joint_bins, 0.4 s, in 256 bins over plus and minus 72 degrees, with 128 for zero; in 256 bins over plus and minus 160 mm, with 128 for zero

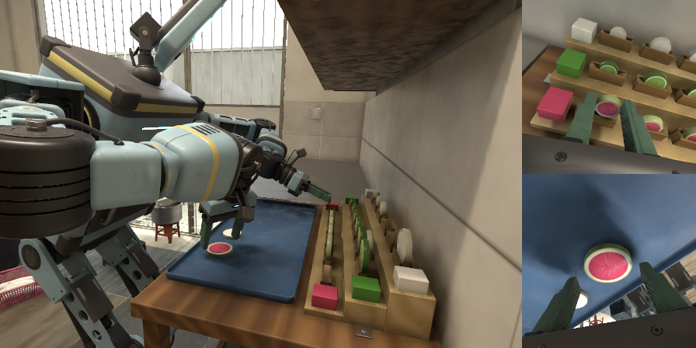R joints 111 41 -89 116 101 -82 -71, 387 -116 40, -28 20 -94, -58 -82 -1, 70. L joints 113 46 -106 120 7 -73 -78, 605 196 73, 91 2 -41, 5 -100 5, 29. Torso joints 371. Base. Camera 619 -645 310, -25 94 -21, 96 27 3

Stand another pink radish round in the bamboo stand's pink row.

128 128 128 128 128 128 128 163 126 130 125 125 117 133 128 62 128 128 128 128
